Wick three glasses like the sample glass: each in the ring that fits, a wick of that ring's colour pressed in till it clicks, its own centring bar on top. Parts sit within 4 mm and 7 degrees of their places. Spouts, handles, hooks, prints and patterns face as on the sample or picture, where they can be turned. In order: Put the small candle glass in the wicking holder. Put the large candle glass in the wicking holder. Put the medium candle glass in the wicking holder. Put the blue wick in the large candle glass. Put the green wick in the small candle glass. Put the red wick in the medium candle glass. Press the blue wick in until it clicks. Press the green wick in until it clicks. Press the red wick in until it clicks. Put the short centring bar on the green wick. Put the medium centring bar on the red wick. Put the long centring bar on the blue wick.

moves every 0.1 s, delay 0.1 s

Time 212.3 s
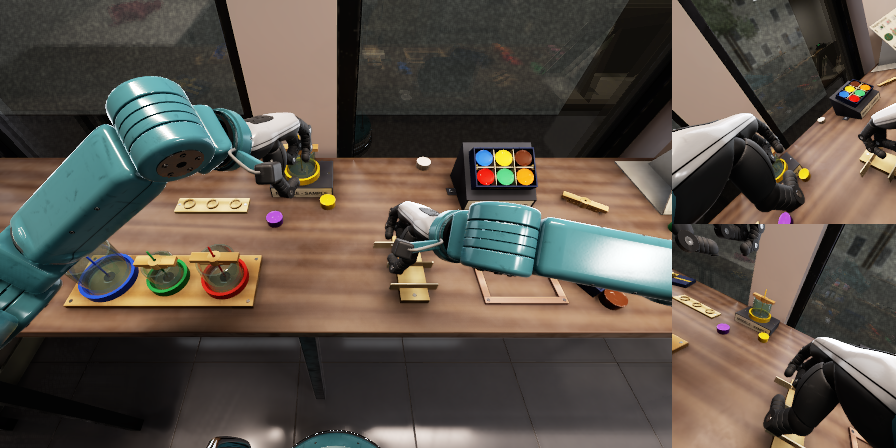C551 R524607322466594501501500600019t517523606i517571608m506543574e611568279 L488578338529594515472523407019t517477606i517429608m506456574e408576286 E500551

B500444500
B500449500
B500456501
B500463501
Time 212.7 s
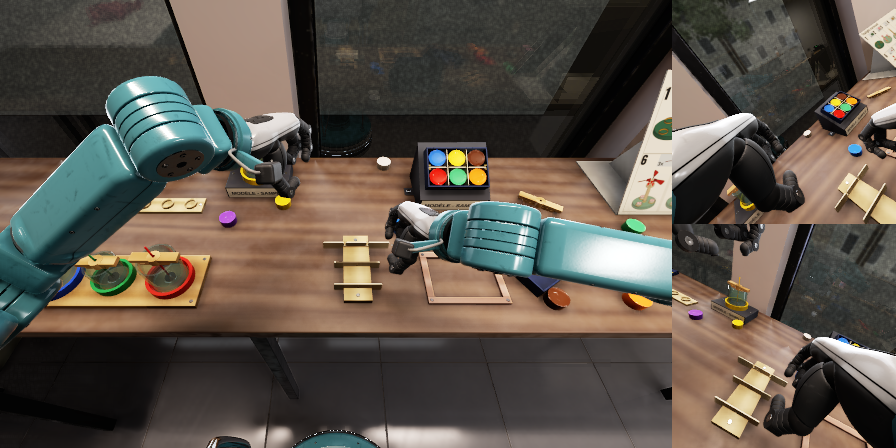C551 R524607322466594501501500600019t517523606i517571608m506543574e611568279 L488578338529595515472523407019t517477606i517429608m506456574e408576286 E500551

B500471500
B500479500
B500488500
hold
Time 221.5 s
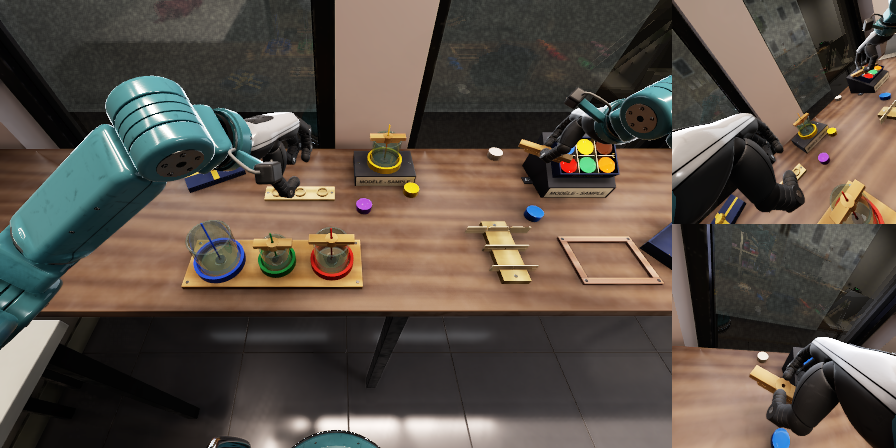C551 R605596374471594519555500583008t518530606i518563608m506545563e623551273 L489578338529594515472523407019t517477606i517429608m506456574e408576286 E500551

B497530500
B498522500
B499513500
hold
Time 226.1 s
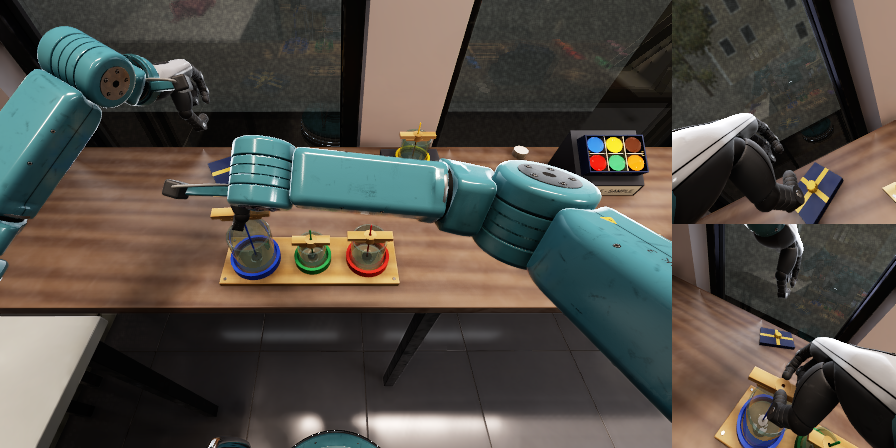C551 R461598334464593498498502600008t517530606i519563608m506545563e552560302 L441578380523593528512526404019t517477606i517429608m506456574e400569284 E500551

R500505499497506499500e494490502
R500507500497506499500e495494501
R500509500e497501499
R500511500e499505498 L500500500
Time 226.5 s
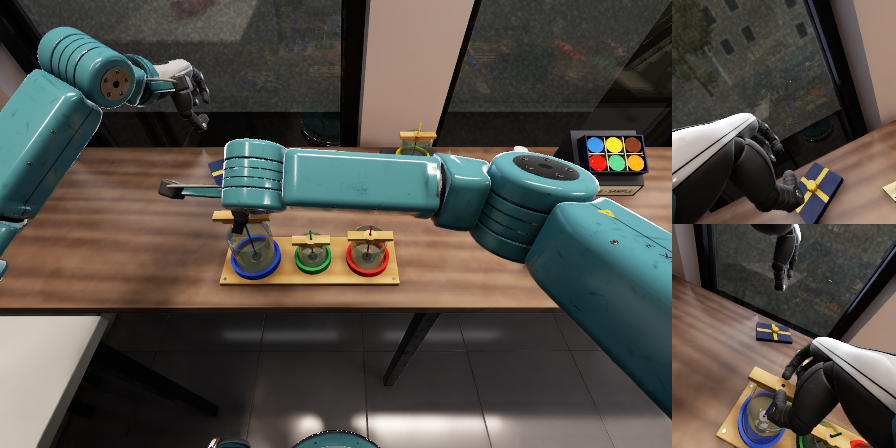C551 R461600334465594497505505600008t517530606i519563608m506545563e550557303 L441578380523593528512526404019t517477606i517429608m506456574e400569284 E500551

R500513500t500504498i500493497e500506498
R500517500
R500519500
R500516500
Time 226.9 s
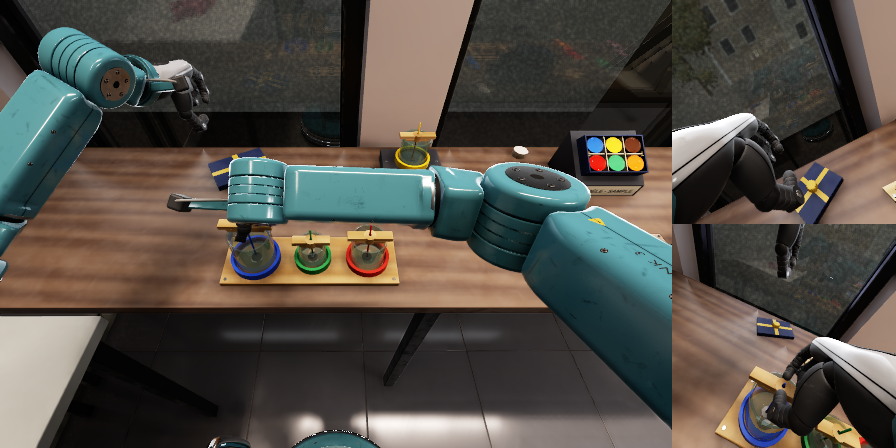C551 R461607334465594497505505600008t517530607i518563608m506545563e550560302 L441578380523593528512526404019t517477606i517429608m506456574e400569284 E500551

R500511500
R500506499
hold
R500500500
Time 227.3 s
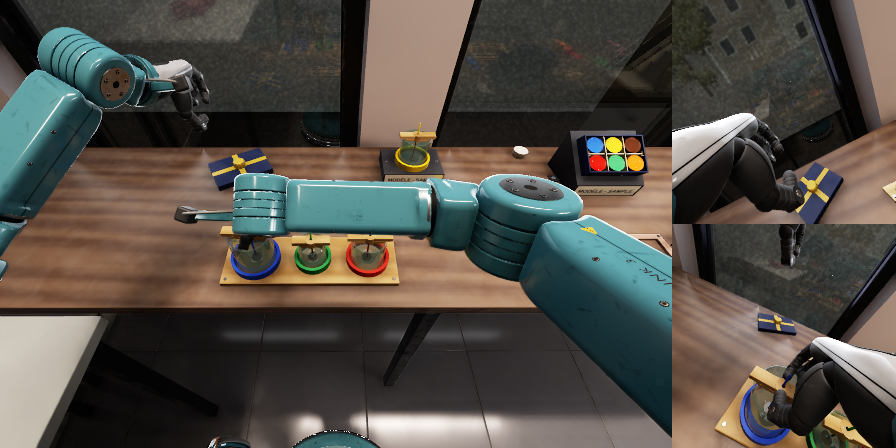C551 R461611333465594497505505600008t517530607i518563608m506545563e550563301 L441578380523593528512526404019t517477606i517429608m506456574e399569284 E500551

hold
Rt500503498i501495498
Rt500501499i500498499
Rt500499500i500501500
Rt500498500
Rt500497500i500502500
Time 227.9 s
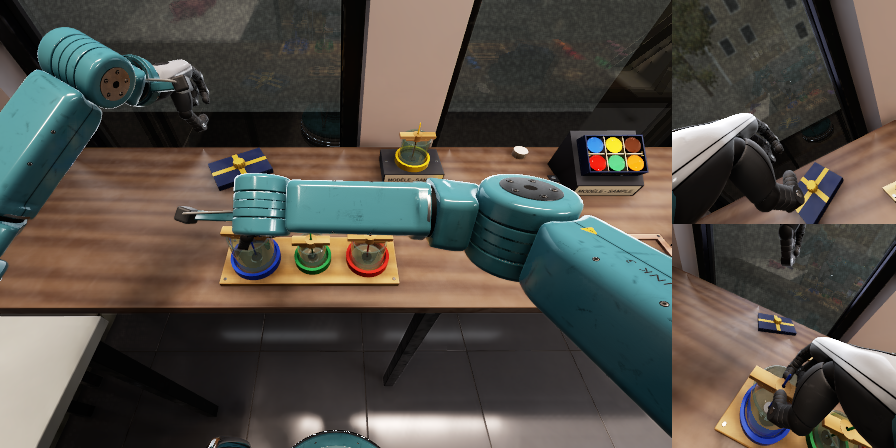C551 R461611334465594497505505600009t517530606i518564608m506545563e550563301 L441578380523593528512526404019t517477606i517429608m506456574e399569284 E500551

Rt500497501i500503500
Rt499494501i499506500m500500502
Rt499496500m500499506
Rt500497499m500498507
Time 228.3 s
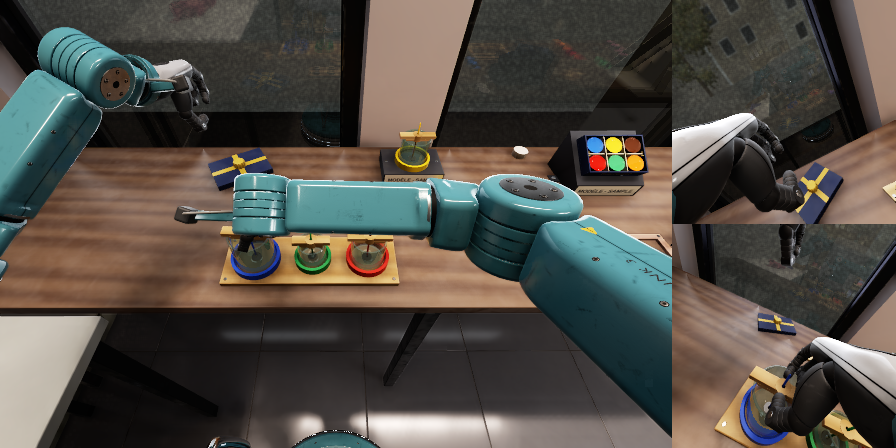C551 R461611334465594497505505600017t516525607i517568608m506545564e550563301 L441578380523593528512526404019t517477606i517429608m506456574e399569284 E500551

Rm500499507
Rm500500506
hold
hold
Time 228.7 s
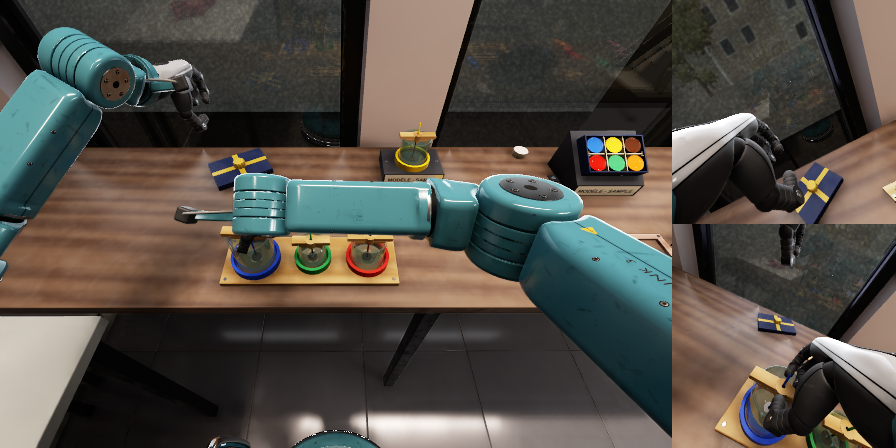C551 R461611334465594497505505600018t517523606i517570608m506543572e550563301 L441578380523593528512526404019t517477606i517429608m506456574e399569284 E500551

R500488500m500500501
R502476502502498500500
R511470509505495499500e515482508
R521469517507493499500e526480509
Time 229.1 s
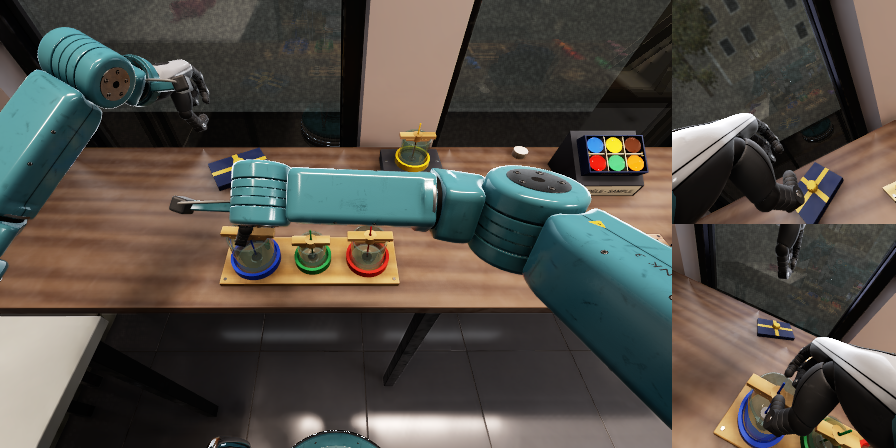C551 R462604334465594498502503600019t517523606i517570608m506543574e551561301 L441578380523593528512526404019t517477606i517429608m506456574e400569284 E500551

R529472524507492499500e533482507
R533476527507492499500t500498500i500503500e536485504
R535479528507493499500t499492501i499508500e537487502
R536480529507493499500t498487509i498513508e536488500
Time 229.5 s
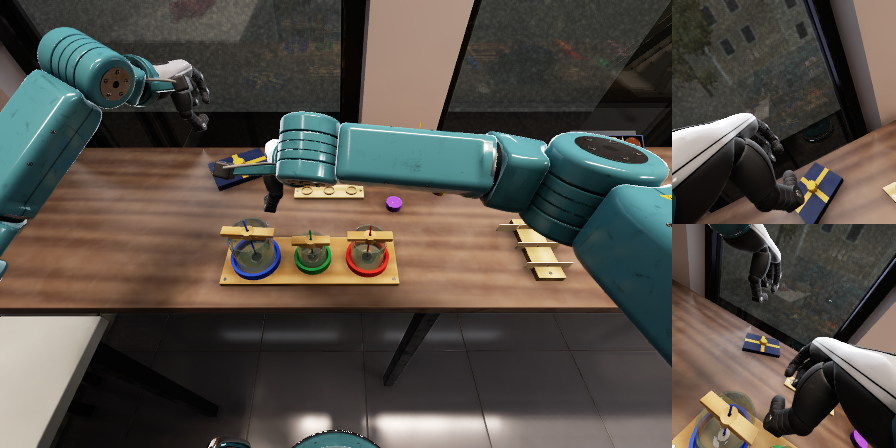C551 R474593345466594505491492599020t517522606i517572608m506543574e563553304 L441578380523593528512526404019t517477606i517429608m506456574e399569284 E500551

R536481530507492499500t499488511i499511510e534488498
R536480530507492499500
R535480529508492499500t499497503i500503503
R534482528508493499500t500499501
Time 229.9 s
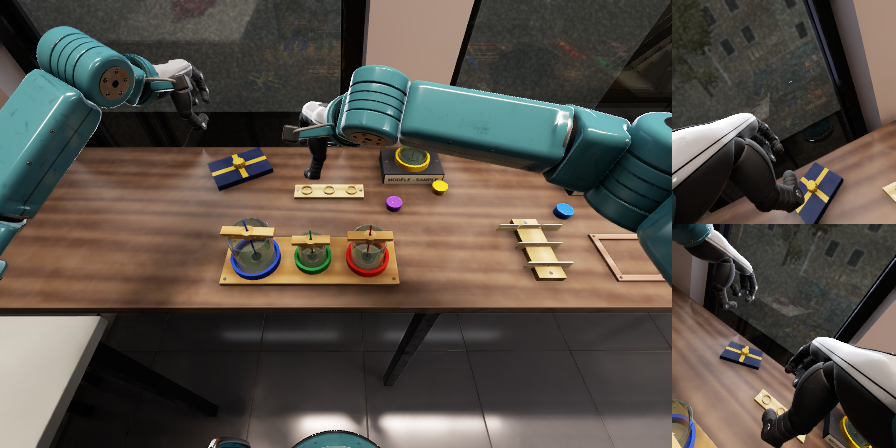C551 R490584358467594511480482596040t515509617i515584618m506543574e578548304 L441578380523593528512526404019t517477606i517429608m506456574e399569284 E500551

R529485524506494499500
R521488517504496499500
R511494509502498499500
R503498503501499500500
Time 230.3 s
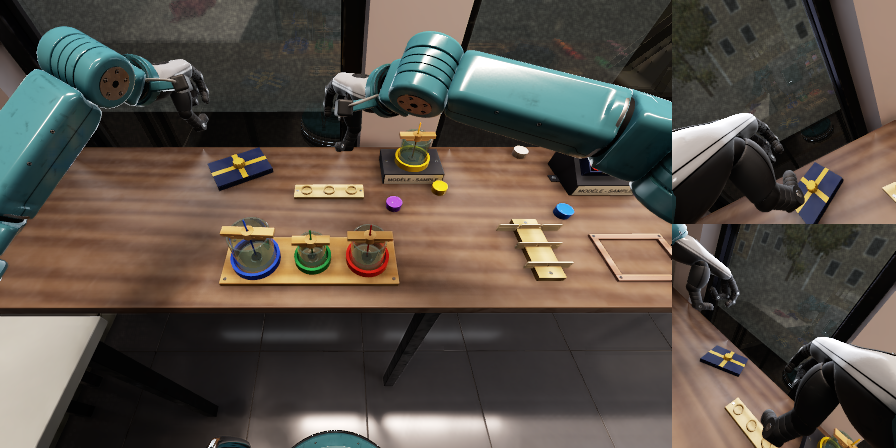C551 R501578367467593516472474593041t515508618i515586618m506543574e587545301 L441578380523593528512526404019t517477606i517429608m506456574e399569284 E500551

hold
hold
hold
hold
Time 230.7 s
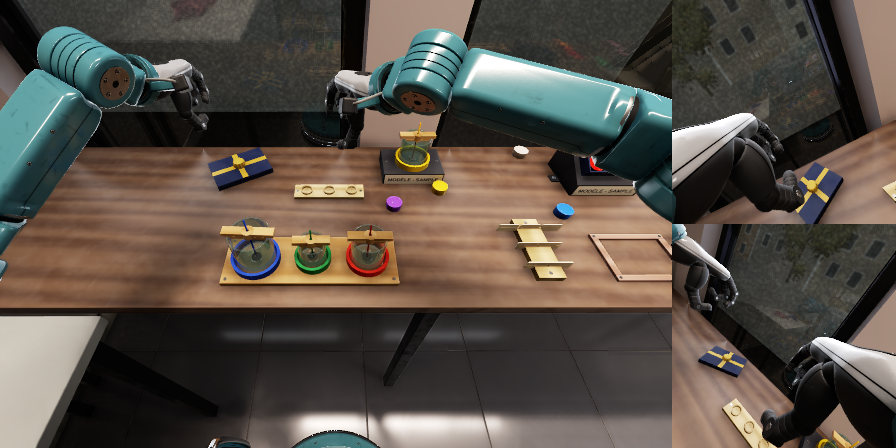C551 R501578367467593516472474592041t515508618i515586618m506543574e588544301 L441578380523593528512526404019t517477606i517429608m506456574e399569284 E500551

hold
hold
hold
hold
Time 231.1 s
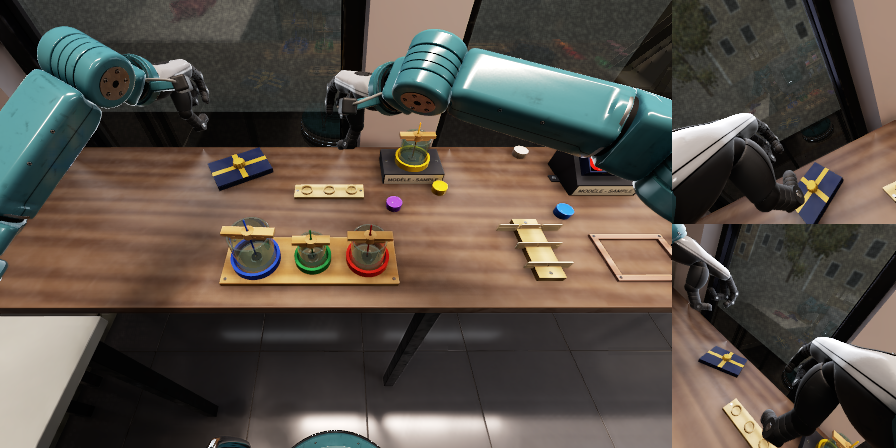C551 R501578367467593516472474592041t515508618i515586618m506543574e588545301 L441578380523593528512526404019t517477606i517429608m506456574e399569284 E500551

done
